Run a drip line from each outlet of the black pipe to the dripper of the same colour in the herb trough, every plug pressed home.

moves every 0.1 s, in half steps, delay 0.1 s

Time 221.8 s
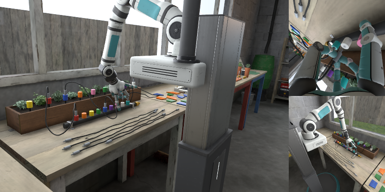C515 R471593585536577552421496561009t500488632i589471645m506511632r493511632l400468640e478449530

R502510500
R502510500502500502500
R502508500
R502508500
R500504498495500503500
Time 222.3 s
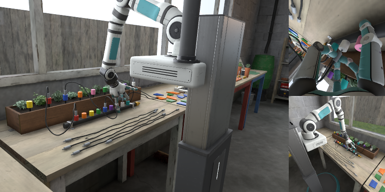C515 R471596585534577555422491561009t500488632i589470645m506511632r493511632l400468640e477451530

R501504496491500506500
R499502496488500508500
R497502493488500508500
R499502494491500506500
hold
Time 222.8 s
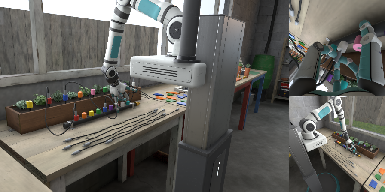C515 R470596584530582549422491562009t500488632i589471646m506511632r493510632l400468640e479449532

hold
hold
hold
hold
hold
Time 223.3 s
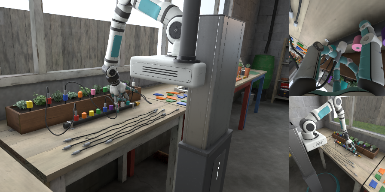C515 R470596584529583547422492562008t500488632i589471646m505511632r493509631l400468640e480449532

hold
hold
hold
hold
hold
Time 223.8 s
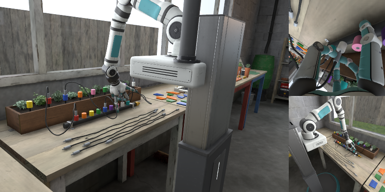C515 R470596584529583547422492562008t500488632i589471646m505511632r493509631l400468640e480449532

hold
hold
hold
R502504500t500507495m497492495
R502506500t500508495r504496496
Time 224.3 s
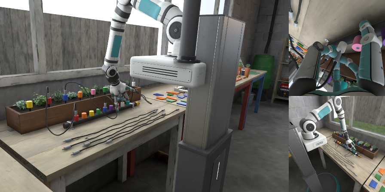C515 R470596584529583547422492562008t500488632i589471646m505511632r493509631l400468640e480449532

R502508500m497492494
R502508500
R502508500
Rr504496496
hold
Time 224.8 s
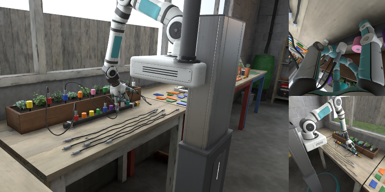C515 R470598584529583547422492562008t500488632i589471646m505511631r493508631l400468640e479450532

hold
hold
R502502498486500508500i501500499
R504498499473498515500t500505496i506498496m499494497r503498498l497499498
R504492501468496521500t500500499i513496492m502499500r500503501l496498497
R502488498468496519500t500496501i517494489m504501501r498505503l490496491
